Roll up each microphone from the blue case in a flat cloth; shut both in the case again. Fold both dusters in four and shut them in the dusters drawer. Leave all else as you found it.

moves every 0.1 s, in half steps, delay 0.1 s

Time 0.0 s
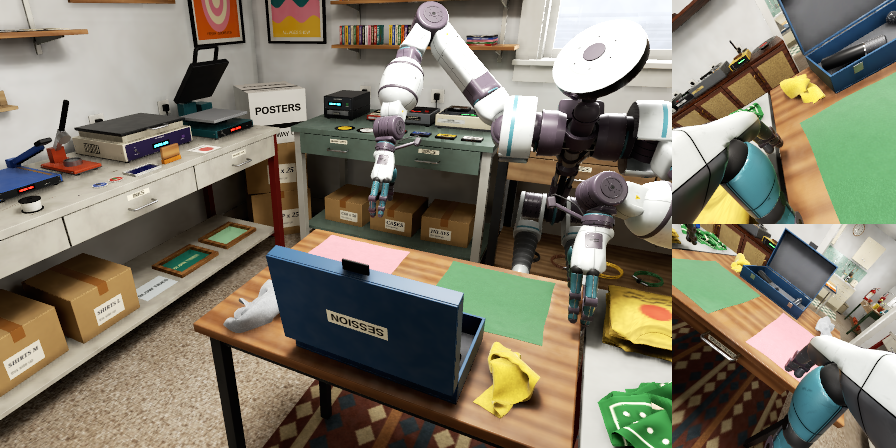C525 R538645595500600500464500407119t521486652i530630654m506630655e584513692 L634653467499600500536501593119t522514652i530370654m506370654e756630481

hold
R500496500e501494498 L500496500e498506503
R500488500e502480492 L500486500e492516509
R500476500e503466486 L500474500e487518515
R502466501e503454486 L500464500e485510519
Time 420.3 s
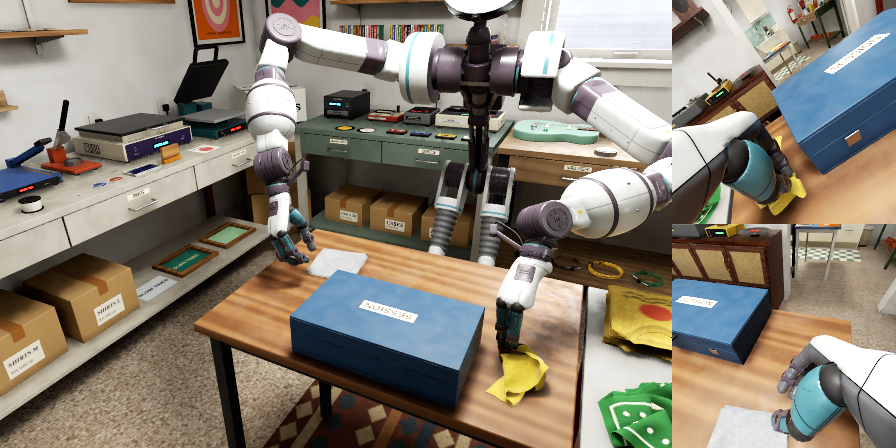C525 R478648519554584503457531415026t521535653i530581655m506581654e458519626 L586654438495600492550509586000t519449653i528433655m506435652e708590510

L504466500
L504476498502500499500
L502484499
L502492499
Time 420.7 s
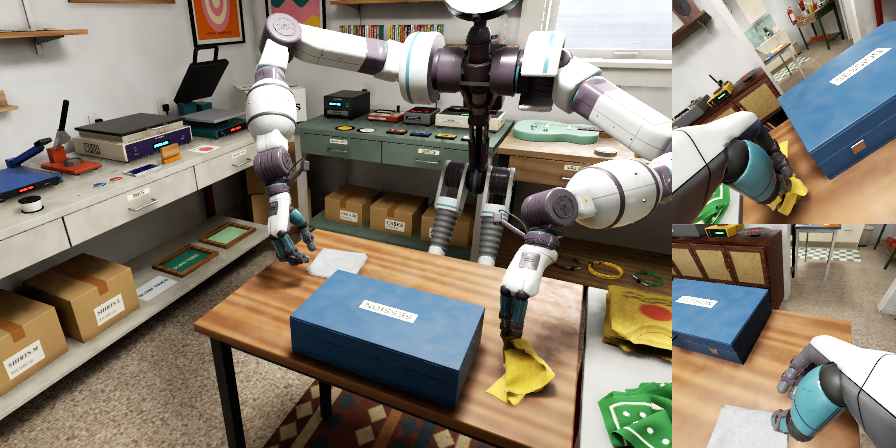C525 R478648519554584503457531415026t521535653i530581655m506581654e458519626 L587648438495600493550509586000t519449653i528433655m506435652e710587509

hold
hold
hold
L500492500e504490498
L500482500501502502500e505484497
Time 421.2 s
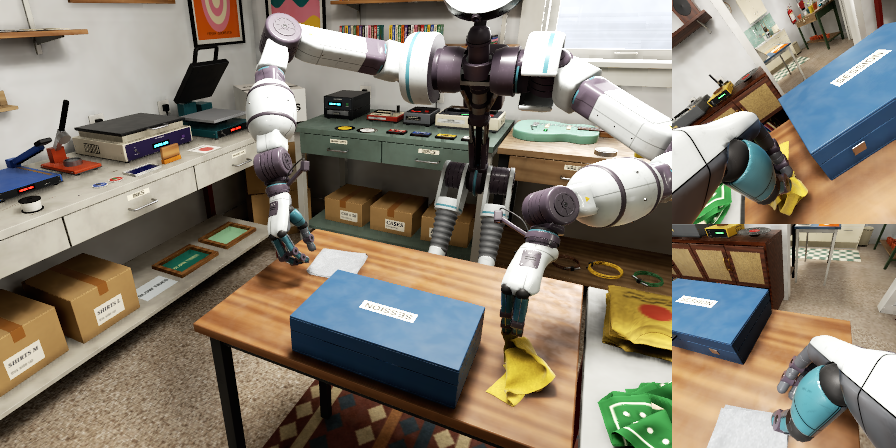C525 R478648519554584503457531415026t521535653i530581655m506581654e458519626 L587647438495600493550508586000t519449653i528433655m506435652e710586509

L504462498500504504500
L506448499502506508500
L506430499503508510500
L506422499505508509500
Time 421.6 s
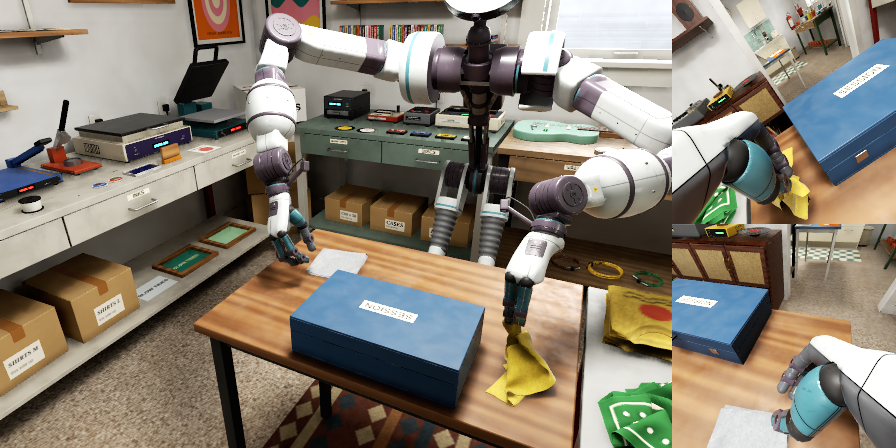C525 R478648519554584503457531415026t521535653i530581655m506581654e458519626 L587639438491599494553510584000t519449653i528433655m506435652e712583509

L507420501505508509500
L507418501504508512500e526464502
L509416500504508512500
L509416500506508511500
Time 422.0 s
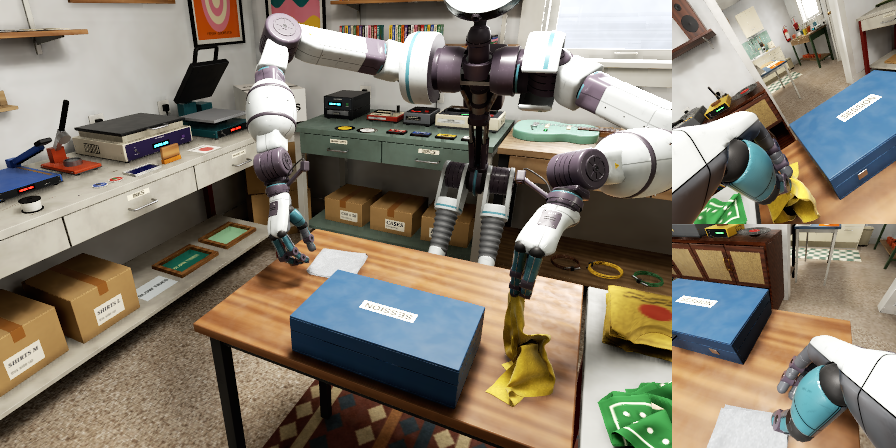C525 R478648519554584503457531415026t521535653i530581655m506581654e458519626 L589623438484599496556512582000t519449653i528433655m506434652e717577509

L505420504506510511500
L504422507508508512500
L499422516511508512500
L497422524515508512500e511472499
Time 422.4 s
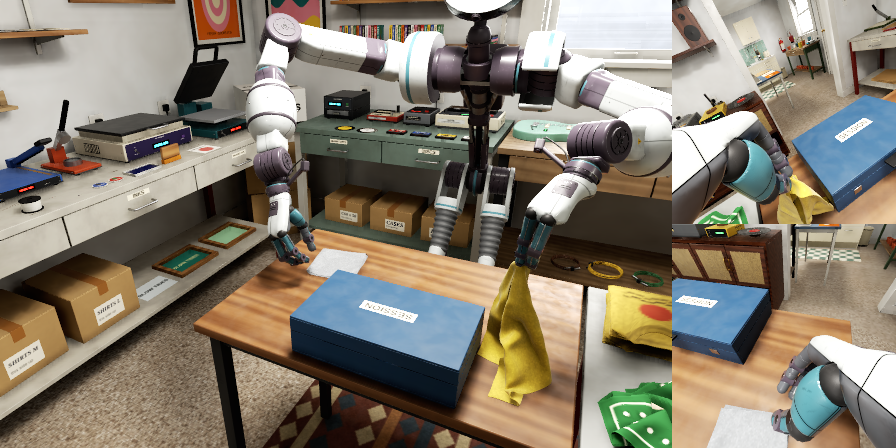C525 R478648519554584503457531415026t521535653i530581655m506581654e458519626 L589606439477597502560513579000t519449653i528432655m506434652e721571510

L495426530517508511500
L495426530517508511500
L494426532518508513500
L494426532518508513500
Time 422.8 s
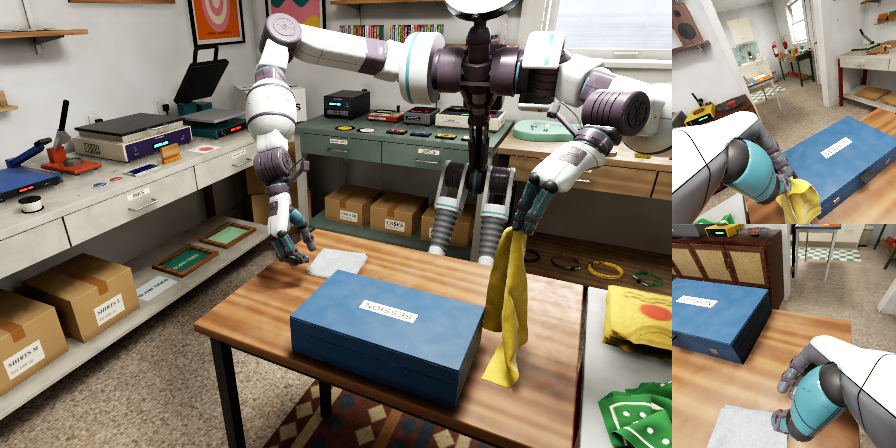C525 R478648519554584503457531415026t521535653i530581655m506581654e458519626 L588591446469594513564510577000t519449653i528432655m506434652e723566510

L493428531520508512500
L493428531519510510500e498482496
L493428531517510511500
L493426531518508513500
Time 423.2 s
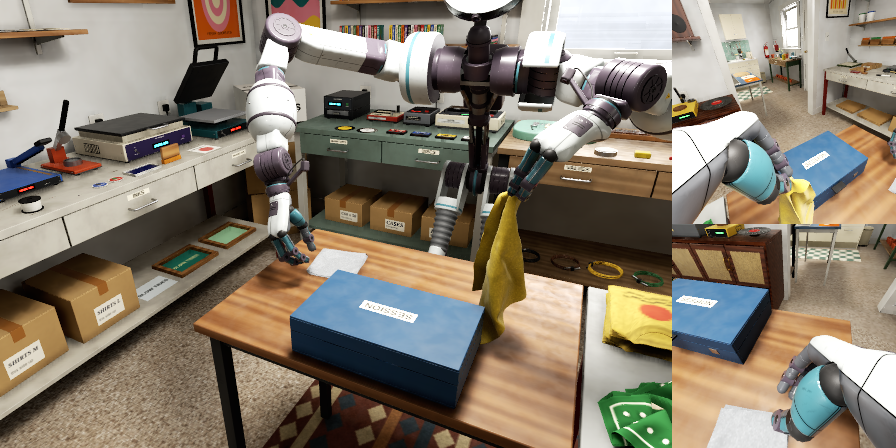C525 R478648519554584503457531415026t521535653i530581655m506581654e458519626 L587576453463589526567506574000t519449653i528432655m506434652e723564509

L494430532518508513500
L492430533518508513500
L490432537517508511500
L486438543517508511500
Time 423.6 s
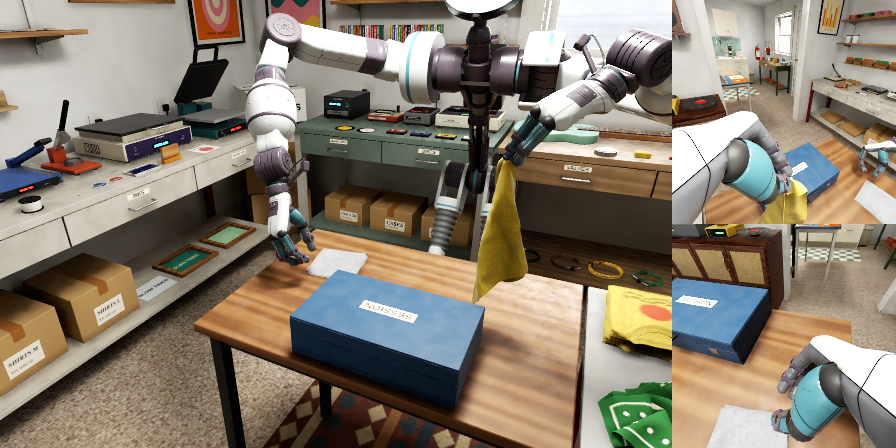C525 R478648519554584503457531415026t521535653i530581655m506581654e458519626 L585562460457582539571504570000t520449653i528432655m506434652e722562509

L480442549516506510500e493488495
L478448554516506510500
L477448555514508511500
L477450557514508511500
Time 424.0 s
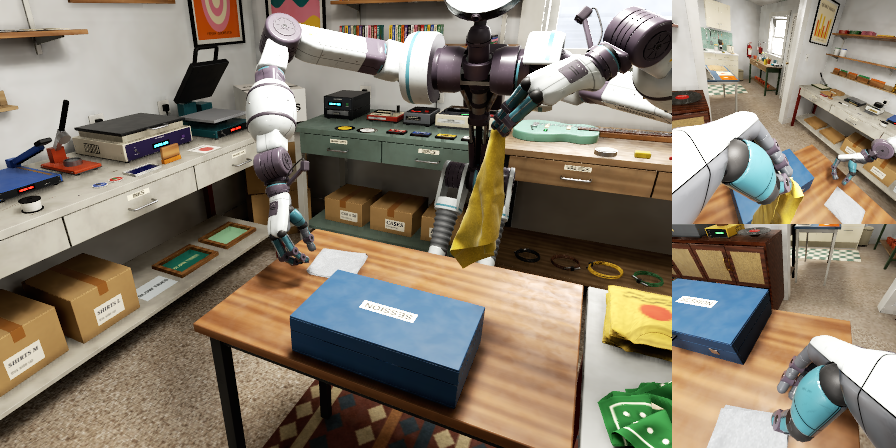C525 R478648519554584503457531415026t521535653i530581655m506581654e458519626 L581550471454574549574502568000t520449653i528432655m506434652e720560507

L476448558514506511500
L476450558514506511500
L476450558514508511500
L477450555516508510500e487494493
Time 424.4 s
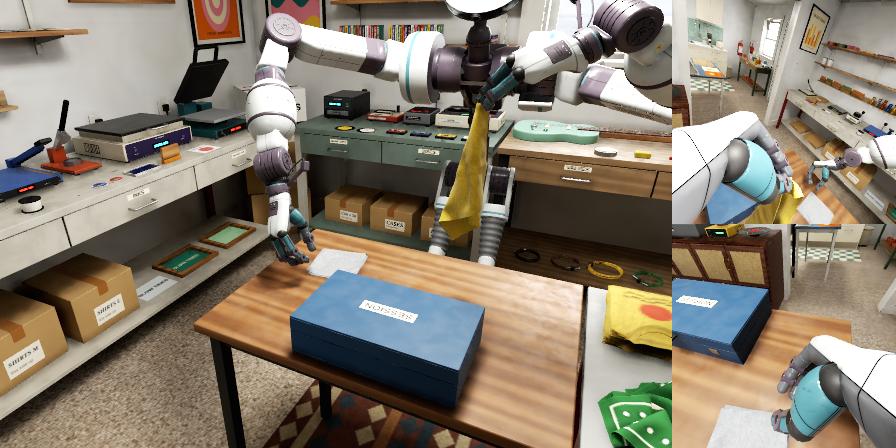C525 R478648519554584503457531415026t521535653i530581655m506581654e458519626 L576539483451565558577501564000t520449653i528432655m506434652e718559506

L475450556516506510500
L475450556514506511500
L477456552513506511500
L482462543512506510500
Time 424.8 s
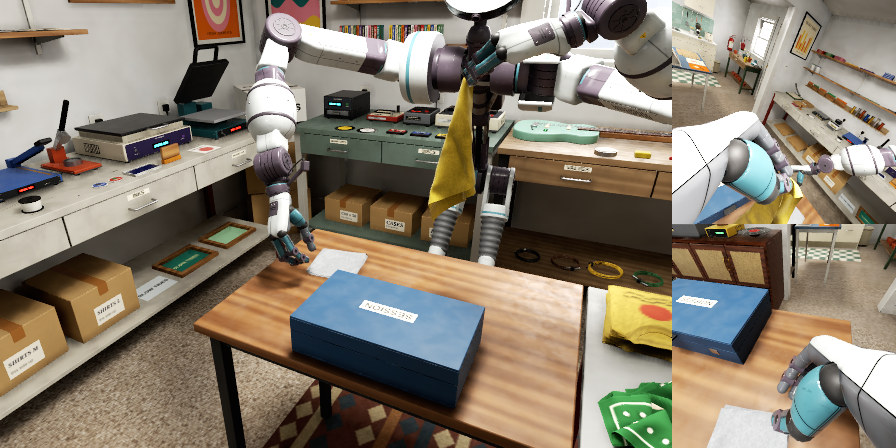C525 R478648519554584503457531415026t521535653i530581655m506581654e458519626 L571529494450556566580500560000t520449653i528432655m506434653e715558505

L487472531510504506500
L492482520506502503500
L496492509
hold
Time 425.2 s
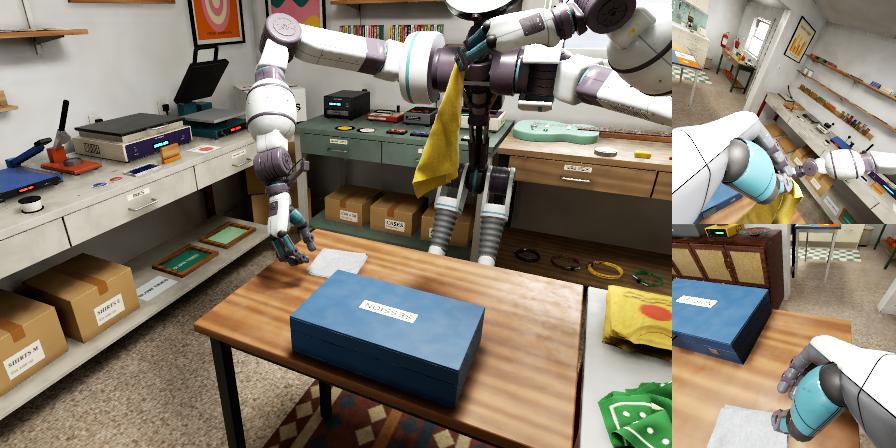C525 R478648519554584503457531415026t521535653i530581655m506581654e458519626 L569523500449551570581500559000t520449653i528432655m506434653e713558504

hold
hold
hold
hold
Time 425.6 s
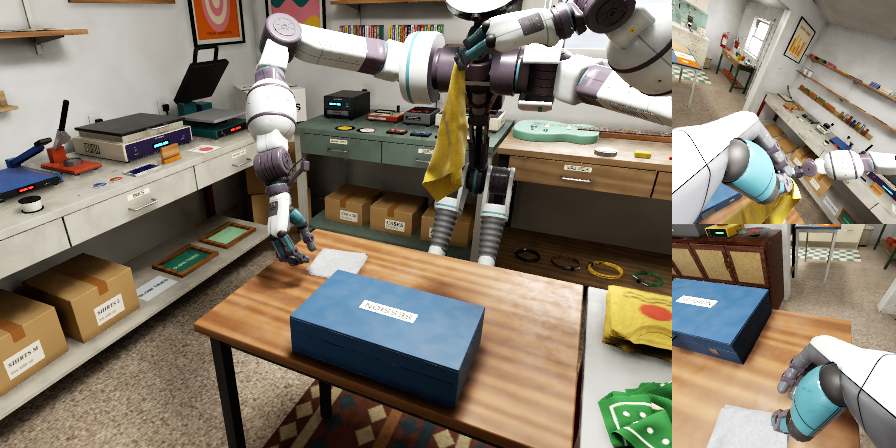C525 R478648519554584503457531415026t521535653i530581655m506581654e458519626 L569523500449550570581500559000t520449653i528432655m506434653e712559504

hold
hold
hold
hold
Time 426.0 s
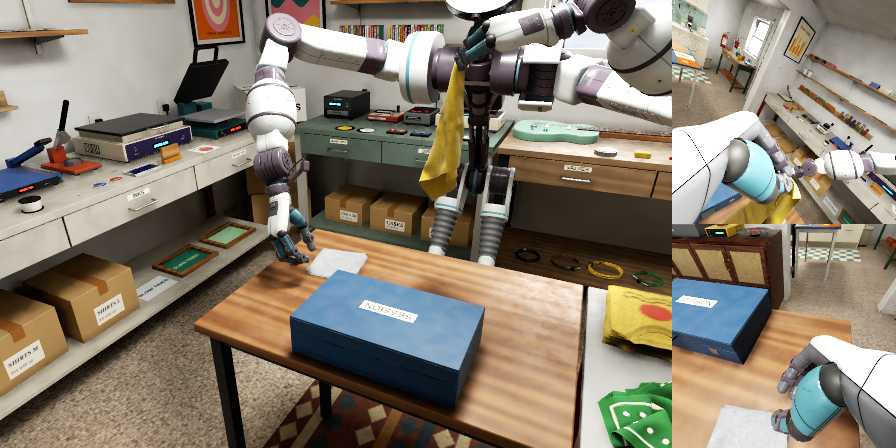C525 R478648519554584503457531415026t521535653i530581655m506581654e458519626 L569523500449550570581500559000t520449653i528432655m506434653e712559504

hold
hold
hold
hold
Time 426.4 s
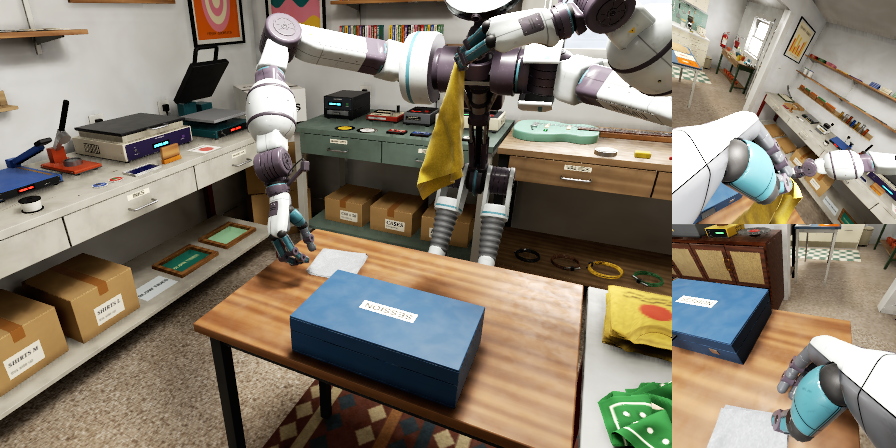C525 R478648519554584503457531415026t521535653i530581655m506581654e458519626 L569523500449550570581500559000t520449653i528432655m506434653e712559504

hold
hold
hold
hold
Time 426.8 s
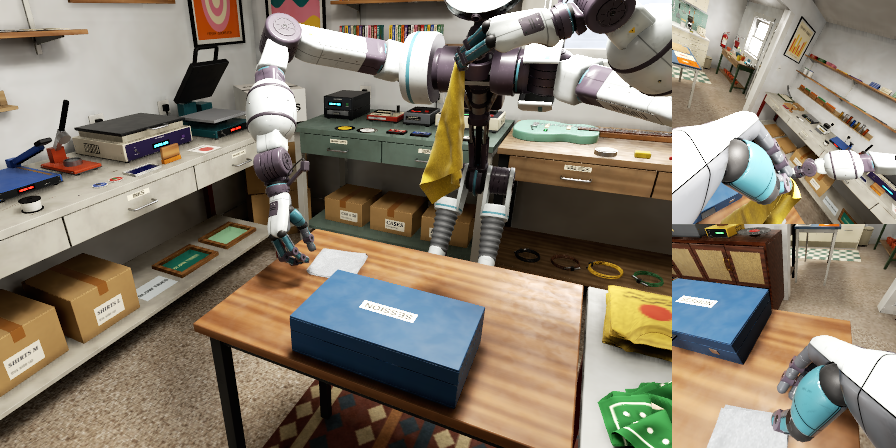C525 R478648519554584503457531415026t521535653i530581655m506581654e458519626 L569523500449550570581500559000t520449653i528432655m506434653e712559504

hold
hold
hold
hold
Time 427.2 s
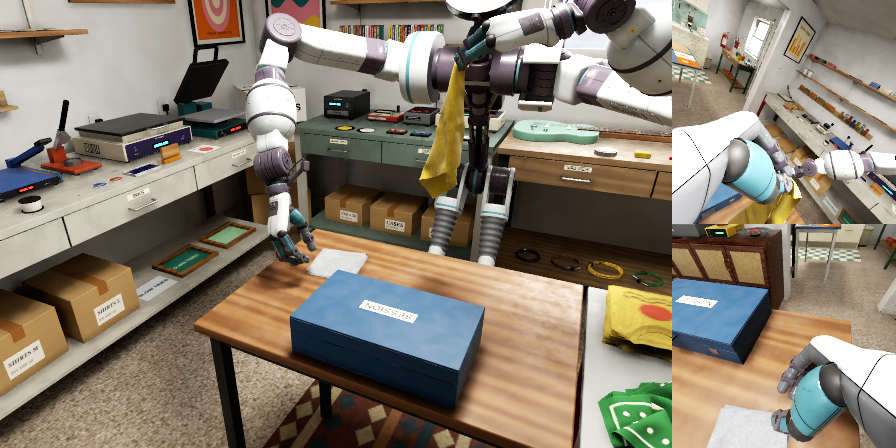C525 R478648519554584503457531415026t521535653i530581655m506581654e458519626 L569523500449550570581500559000t520449653i528432655m506434653e712559504

hold
hold
hold
hold
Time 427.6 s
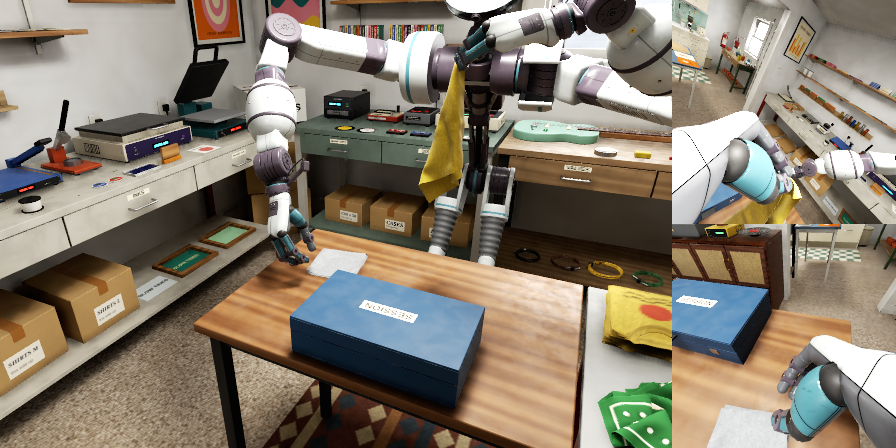C525 R478648519554584503457531415026t521535653i530581655m506581654e458519626 L569523500449550570581500559000t520449653i528432655m506434653e712559504

hold
hold
hold
hold
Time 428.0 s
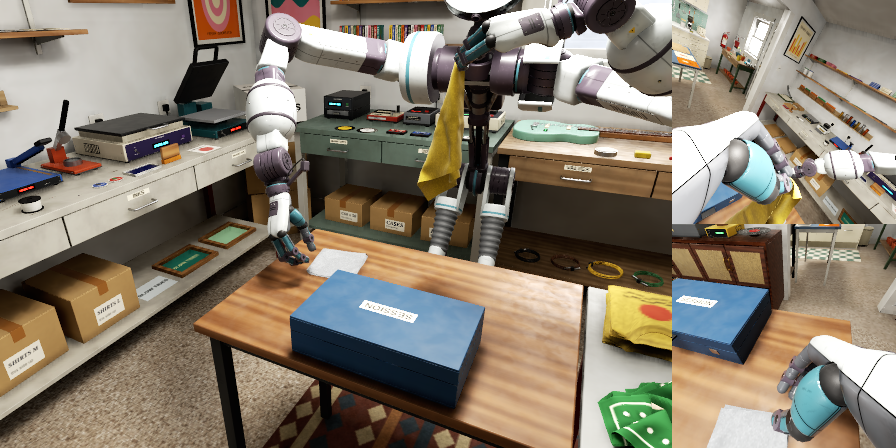C525 R478648519554584503457531415026t521535653i530581655m506581654e458519626 L569523500449550570581500559000t520449653i528432655m506434653e712559504

hold
hold
hold
hold
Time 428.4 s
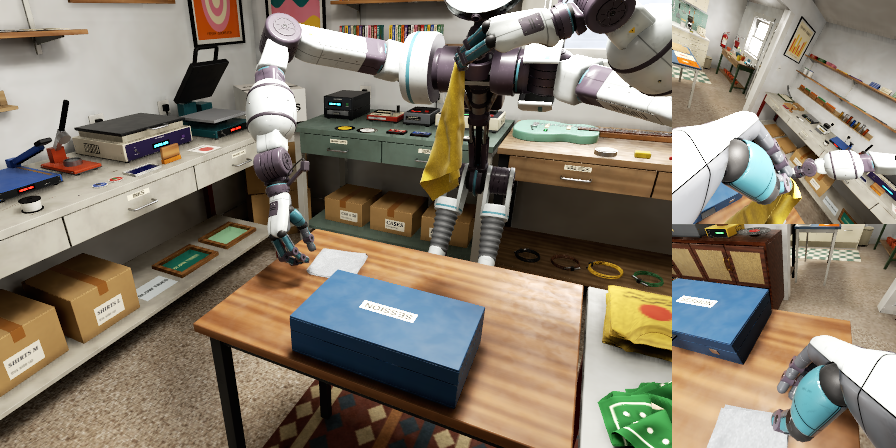C525 R478648519554584503457531415026t521535653i530581655m506581654e458519626 L569523500449550570581500559000t520449653i528432655m506434653e712559504

hold
hold
hold
hold
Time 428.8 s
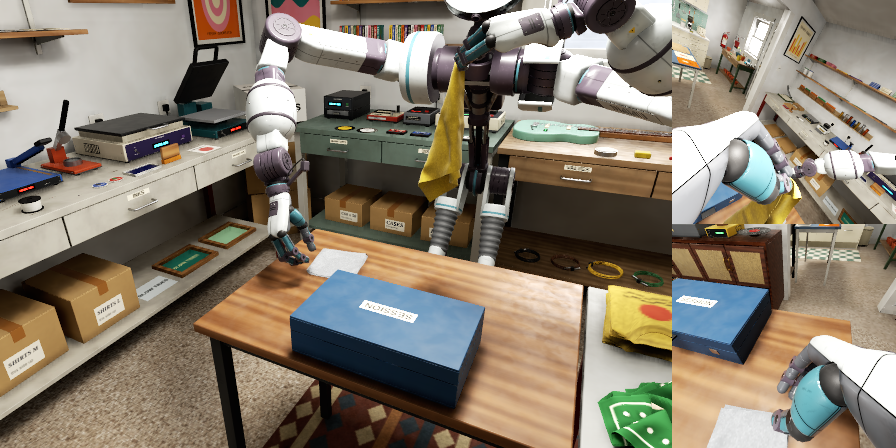C525 R478648519554584503457531415026t521535653i530581655m506581654e458519626 L569523500449550570581500559000t520449653i528432655m506434653e712559504

hold
hold
hold
hold
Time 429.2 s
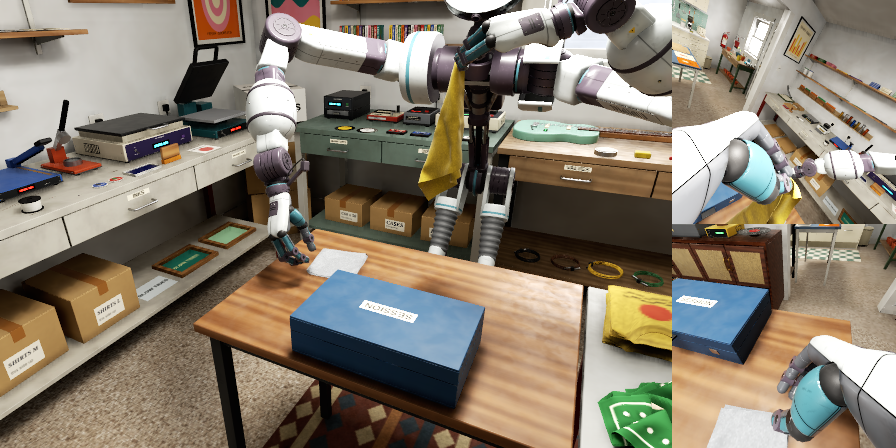C525 R478648519554584503457531415026t521535653i530581655m506581654e458519626 L569523500449550570581500559000t520449653i528432655m506434653e712559504

hold
hold
hold
hold
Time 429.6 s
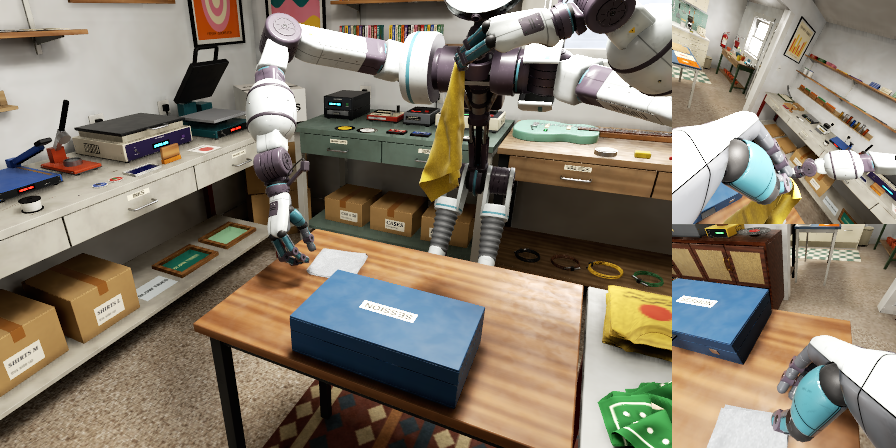C525 R478648519554584503457531415026t521535653i530581655m506581654e458519626 L569523500449550570581500559000t520449653i528432655m506434653e712559504

hold
hold
hold
hold
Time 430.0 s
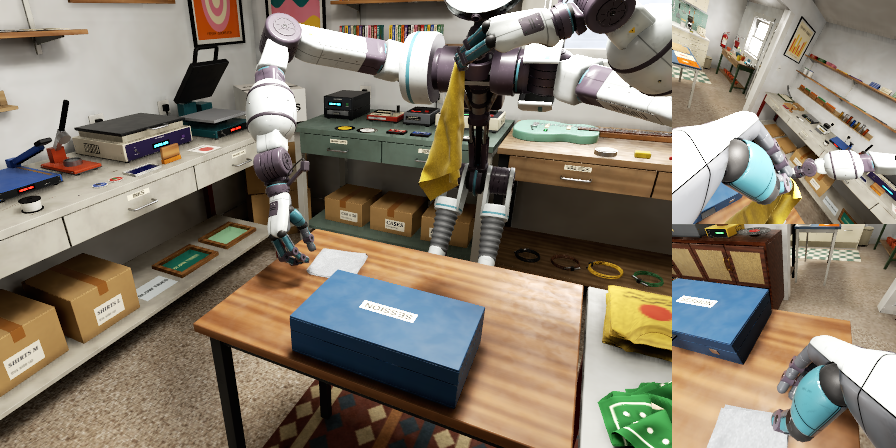C525 R478648519554584503457531415026t521535653i530581655m506581654e458519626 L569523500449550570581500559000t520449653i528432655m506434653e712559504

hold
hold
hold
hold
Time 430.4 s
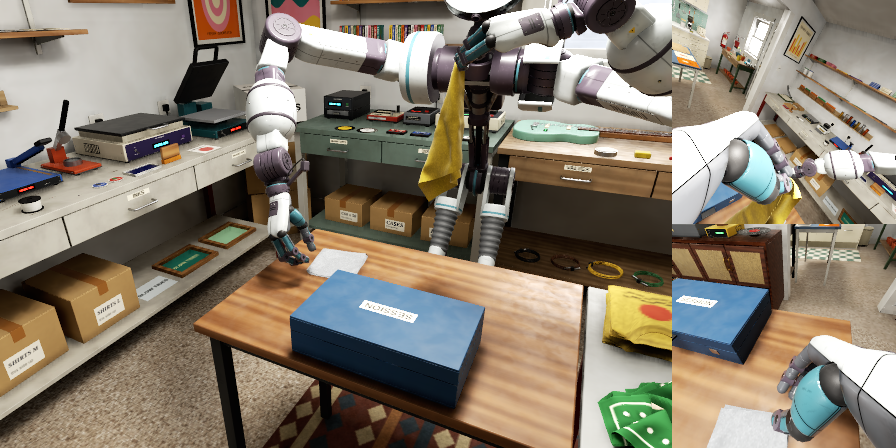C525 R478648519554584503457531415026t521535653i530581655m506581654e458519626 L569523500449550570581500559000t520449653i528432655m506434653e712559504

hold
hold
hold
hold
R500498500
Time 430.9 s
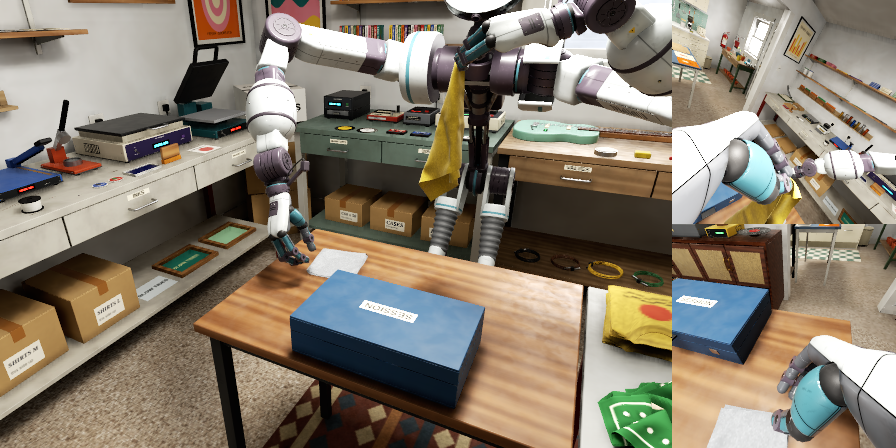C525 R478648519554584503457531415026t521535653i530581655m506581654e458519626 L569523500449550570581500559000t520449653i528432655m506434653e712559504

R499492503497500499500t500496500i500504500m500504500
R499480507496502497500t500493500i500507500m500507500
R497462515494502497500t500490500i500510500m500510500
R495444521490502494500t500489500i500510500m500510500
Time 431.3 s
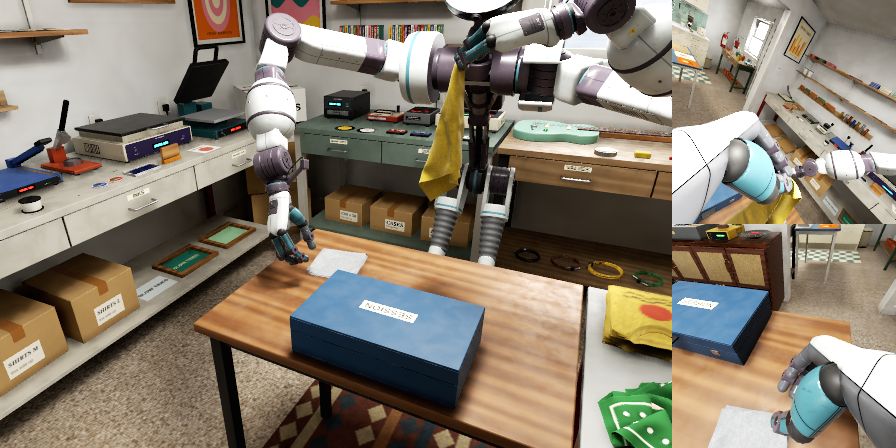C525 R478646520555584502457530415033t521531653i530585655m506585654e457519628 L569523500449550570581500559000t520449653i528432655m506434653e712559504

R495436525487504493500t500489500i500510500m500510500
R497438524487504493500t500493500
R498452517491502496500
R498470510
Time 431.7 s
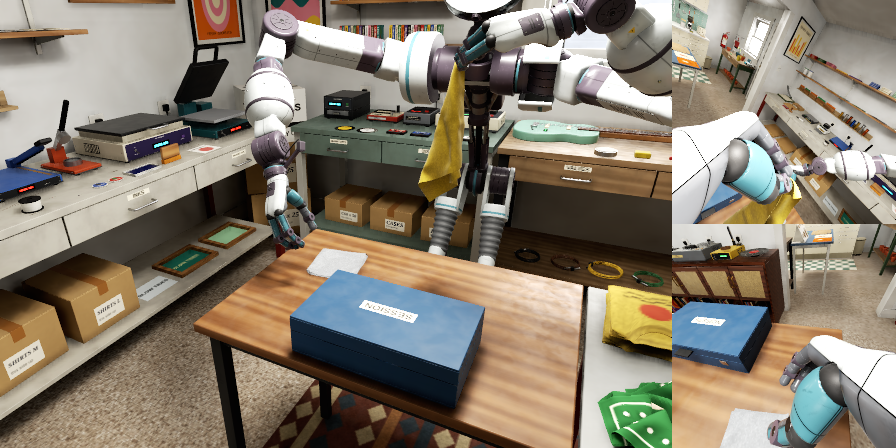C525 R478634524558581494455525414058t521519653i530597655m506597654e455517642 L569523500449550570581500559000t520449653i528432655m506434653e712559504

R500486504499500498500
R500496500499500498500
hold
hold
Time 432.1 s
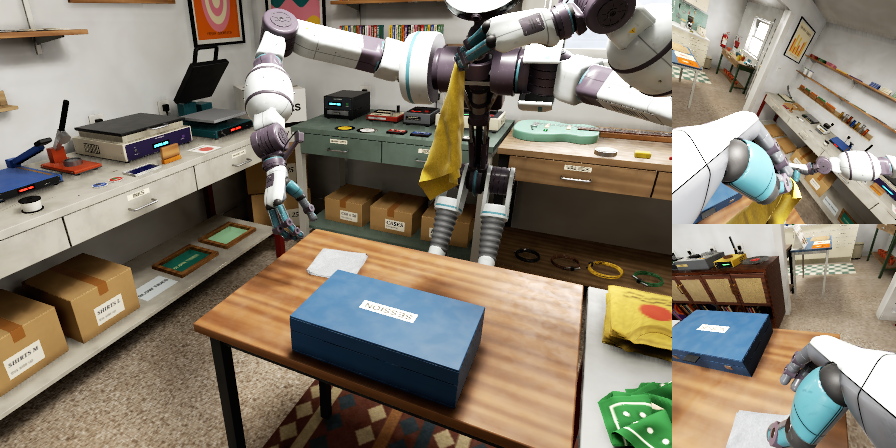C525 R477630525559581492455524414060t521518653i530598655m506598654e454516647 L569523500449550570581500559000t520449653i528432655m506434653e712559504

hold
hold
hold
hold
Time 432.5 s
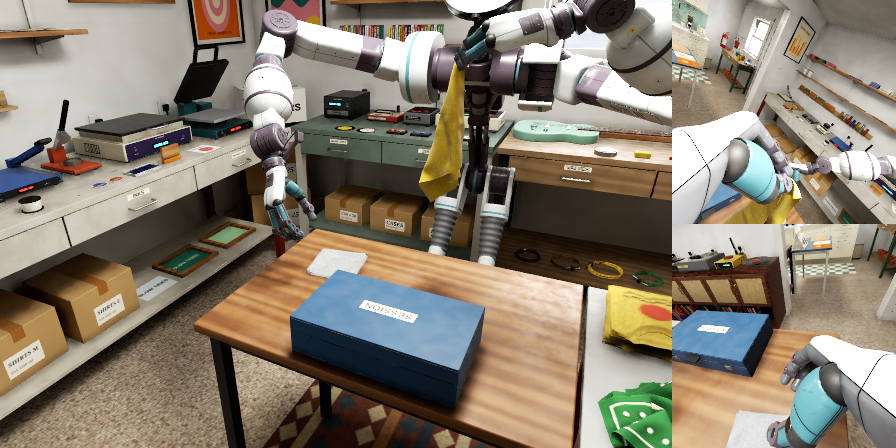C525 R477630525559580492456524414060t521518653i530598655m506598654e454517647 L569523500449550570581500559000t520449653i528432655m506434653e712559504

hold
hold
hold
hold
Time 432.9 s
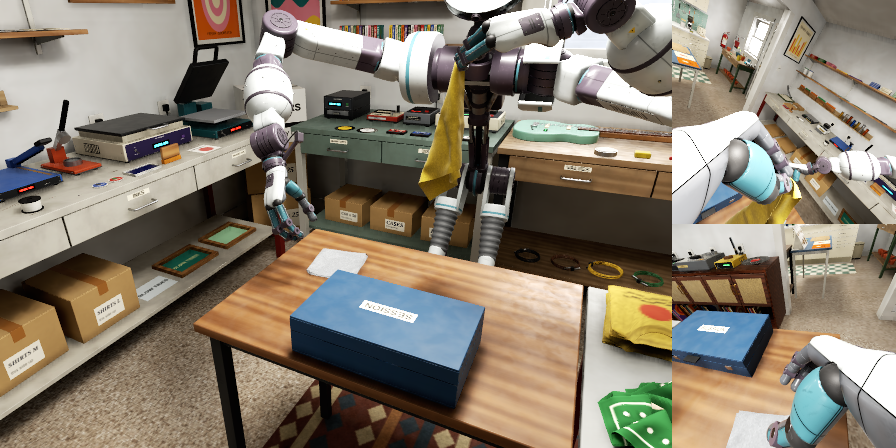C525 R477630525559580492456524414060t521518653i530598655m506598654e454517647 L569523500449550570581500559000t520449653i528432655m506434653e712559504

hold
hold
hold
hold
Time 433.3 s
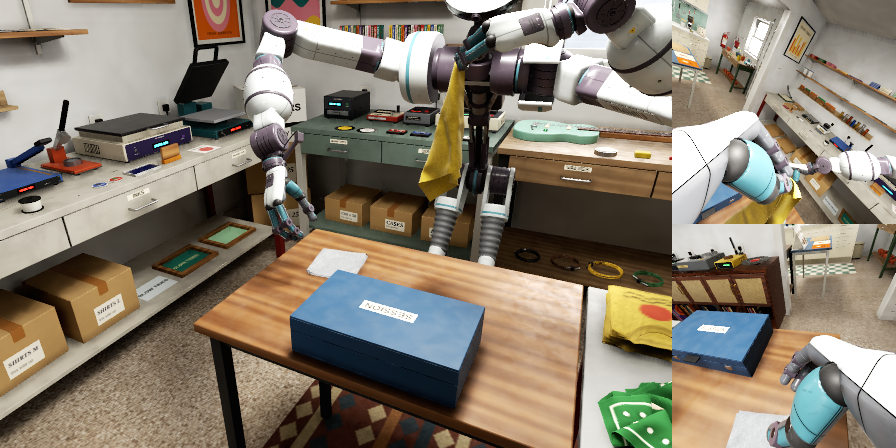C525 R477630525559580492456524414060t521518653i530598655m506598654e454517647 L569523500449550570581500559000t520449653i528432655m506434653e712559504

hold
hold
hold
hold
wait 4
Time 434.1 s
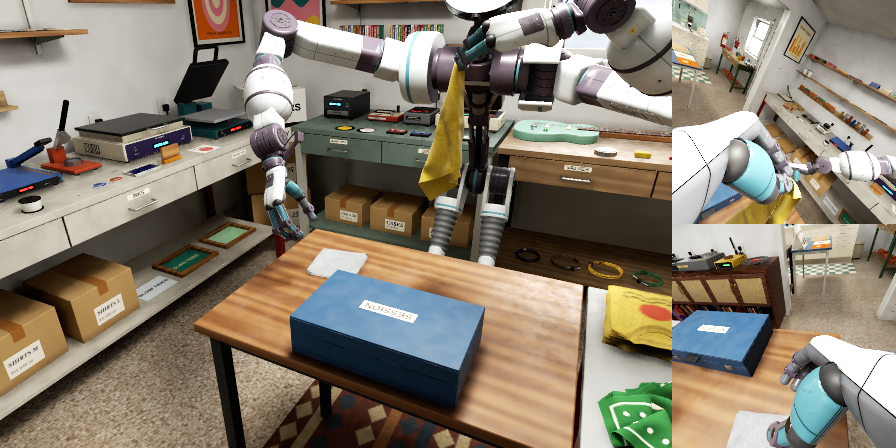C525 R477630525559580492456524414060t521518653i530598655m506598654e454517647 L569523500449550570581500559000t520449653i528432655m506434653e712559504

hold
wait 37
R492498506500502500500
R482494514499504498500
R465490527498508496500
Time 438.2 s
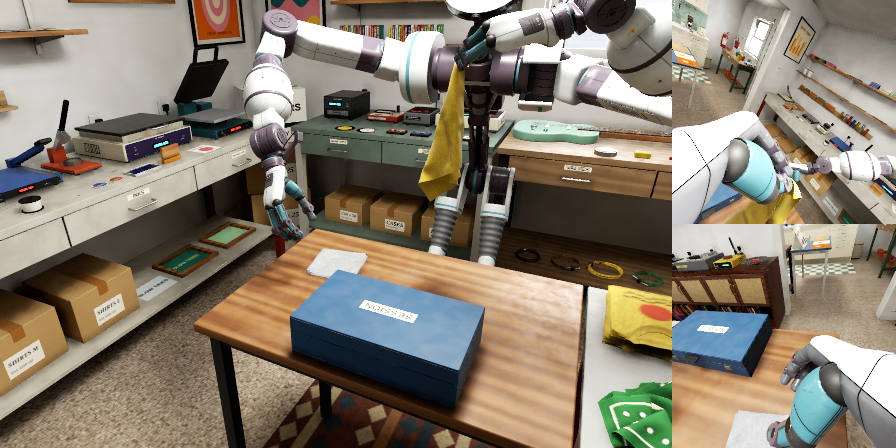C525 R476630526559580491455524414060t521518653i530598655m506598654e454517647 L569523500449550570581500559000t520449653i528432655m506434653e712559504

R451486541496510497500e494510562
R440484554495514496500e495510581
R436484560495516494500e496518592
R440486563494516492500e497532594
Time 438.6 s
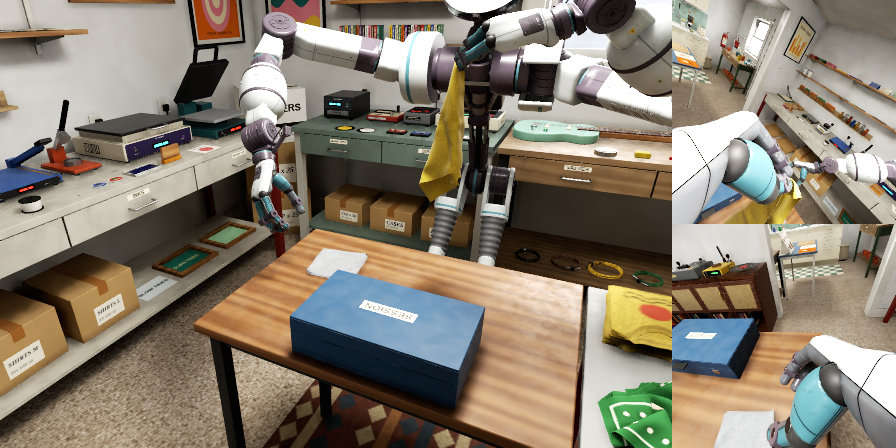C525 R467627534560578484449523417060t521518653i530598655m506598654e453518659 L569523500449550570581500559000t520449653i528432655m506434653e712559504

R444490562494514492500e499538590
R452494561494514489500 L500500500
R458494558494514489500
R464498557494514489500
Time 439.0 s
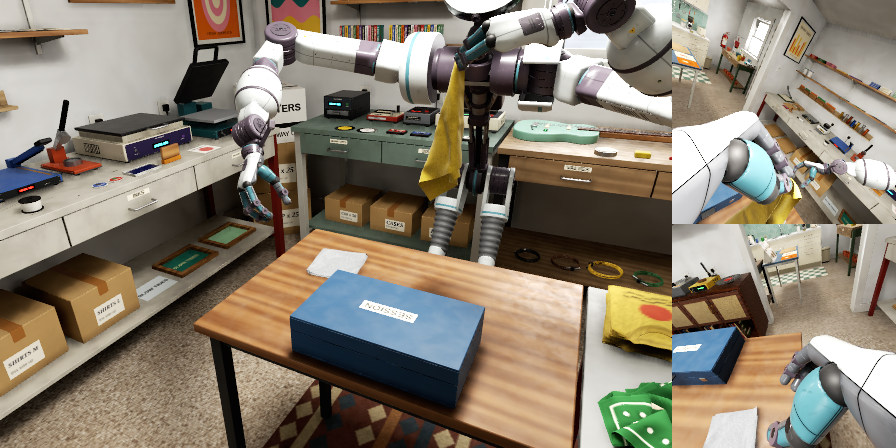C525 R456625545563574474442523422060t521518653i530598655m506598654e453525678 L569523500449550570581500559000t520449653i528432655m506434653e712559503

R470502556493512490500
R476506553492510488500
R481510550491510487500
R487510545491510487500
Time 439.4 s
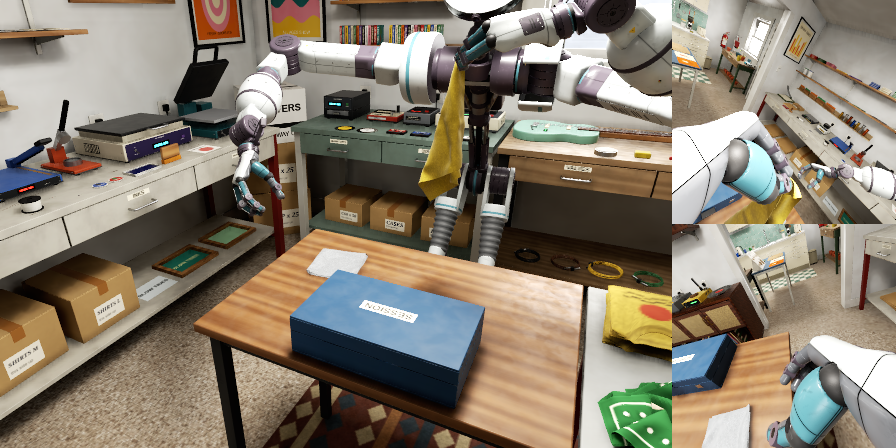C525 R450625556566567466437523426060t521518653i530598655m506598654e455536695 L569523500449550570581500559000t520449653i528432655m506434653e712559503

R494512541491510487500
R501516538490510485500
R505518536490508485500
R508518529490508485500
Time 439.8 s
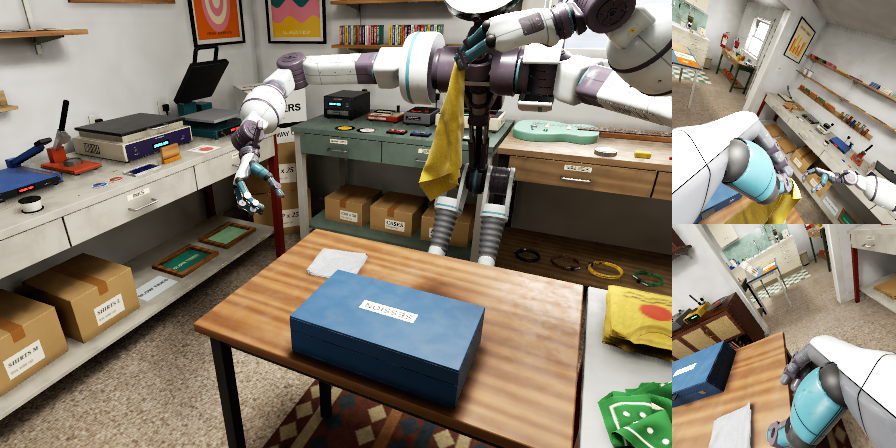C525 R450627564569558457434525429060t521518653i530598655m506598654e460552709 L569523500449550570581500559000t520449653i528432655m506434653e712559503

R512518523490506485500
R520522517489506483500
R524522512487504484500
R530522509487504484500
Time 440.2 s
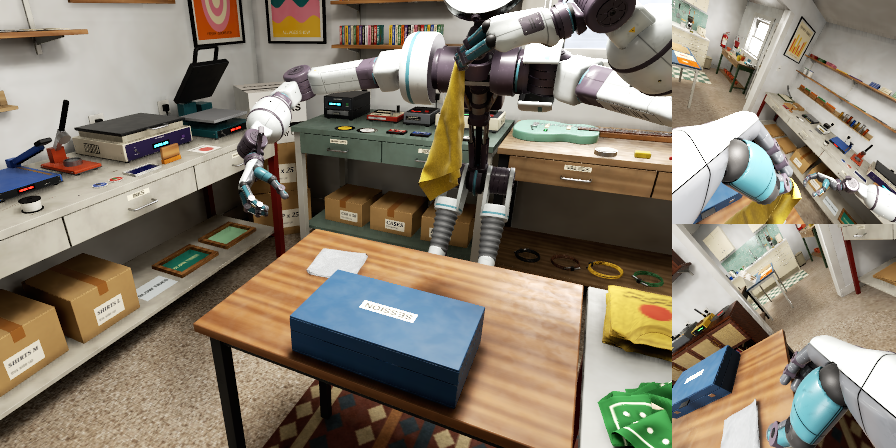C525 R453631568572547450434527430060t521518653i530598655m506598654e465564717 L569523500449550570581500559000t520449653i528432655m506434653e712559503

R531520504487504484500
R535520498486504482500
R541520492486502482500
R545518486486500482500
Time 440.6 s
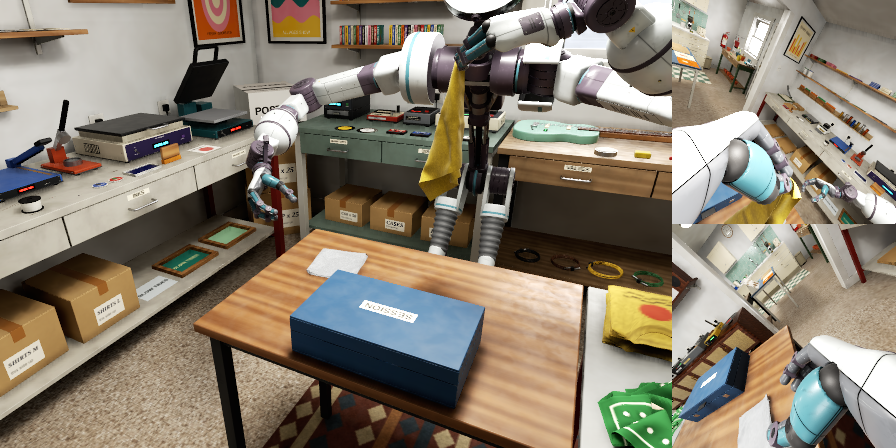C525 R459634568576534444435528429060t521518653i530598655m506598654e470577721 L569523500449550570581500559000t520449653i528432655m506434653e712559503

R547516482485500483500
R551514476485500483500e533580494
R555514472485500483500e535580489
R558510468483498484500e534580483
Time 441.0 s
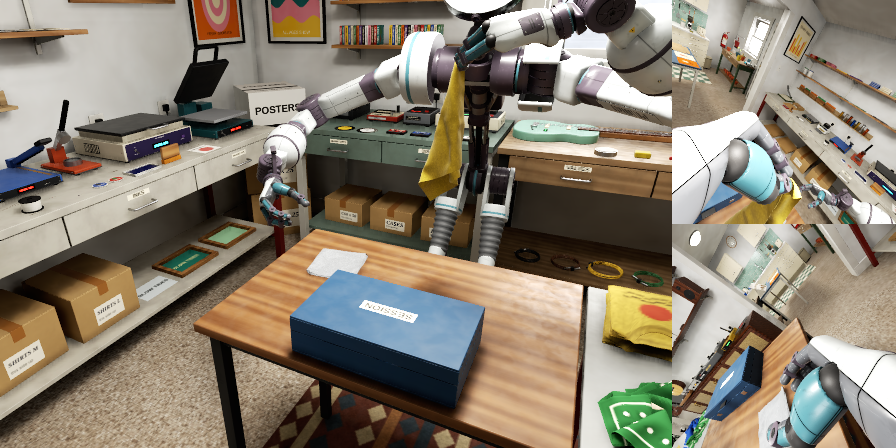C525 R470636564579519442439528426060t521518653i530598655m506598654e477593721 L569523500450550570581500559000t520449653i528432655m506434653e712559503

R560508464482498482500
R563502461482496482500
R565498455482496482500
R568496453483494484500
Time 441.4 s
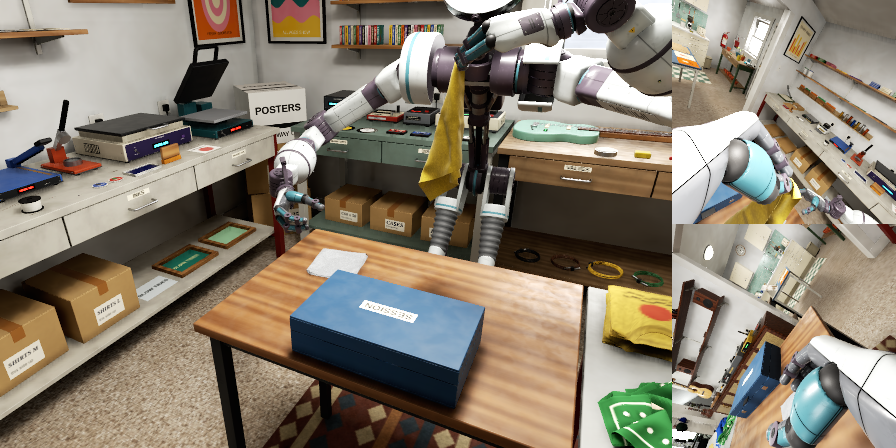C525 R482637556582502443444526421060t521518653i530598655m506598654e484610717 L569523500449550570581500559000t520449653i528432655m506434653e712559503

R573492449483494484500e541576457
R574486446481494485500e541572452
R575484445480494483500e545574448
R577478444480492483500
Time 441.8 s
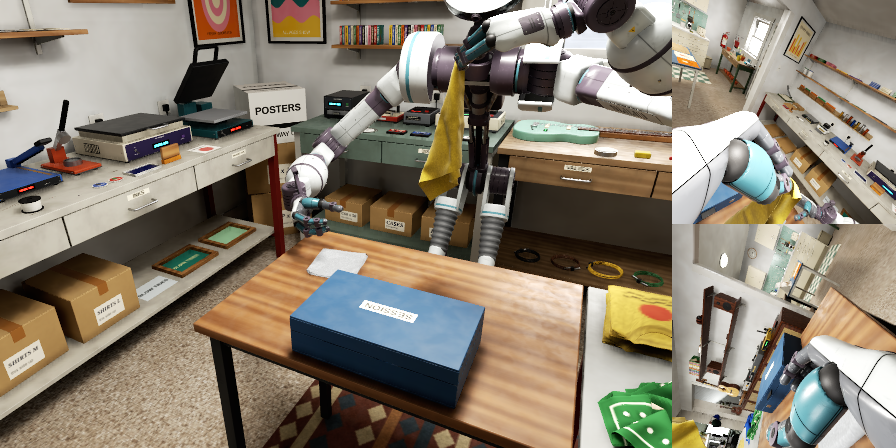C525 R497634546584486447450521416060t521518653i530598655m506598654e492625708 L569523500449550570581500559000t520449653i528432655m506434653e712559503

R579472444479492486500
R580466441479492486500
R582464442479490486500e549560430
R582456442479490486500e547554426
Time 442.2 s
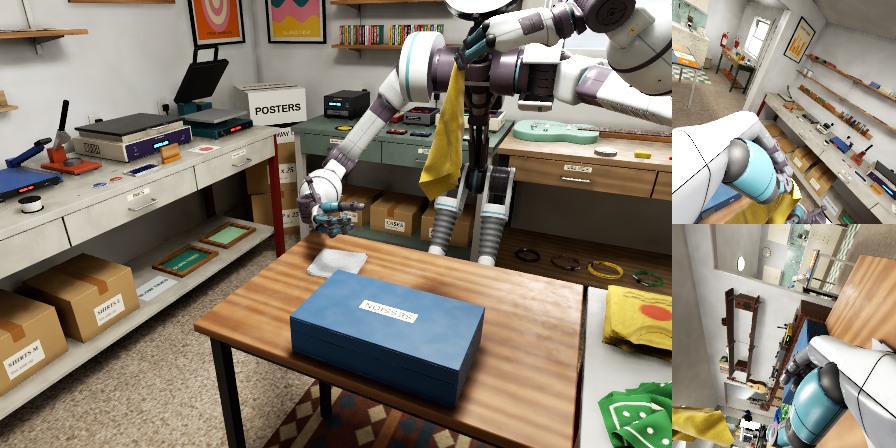C525 R513627535584470455457514411060t521518653i530598655m506598654e502640696 L569523500450550570581500559000t520449653i528432655m506434653e712559503

R582452444479490486500e547550426
R578454451480490488500e546546429
R567456459482492491500e541536436
R548466471487494493500
